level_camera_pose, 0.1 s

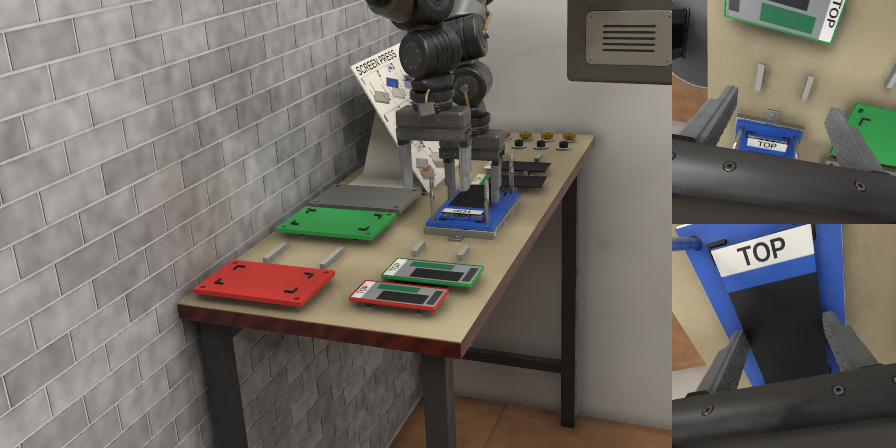R 211 522 1515, 0 100 0, -91 0 42, 72. L 126 431 1333, 0 100 0, -91 0 42, 86. Base. Camera 569, -3 35 94, 100 9 0
R553630629500600500409500542072 L531608583500600500409500542086 B500500500

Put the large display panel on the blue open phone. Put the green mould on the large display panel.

R553631629500600500409499542070
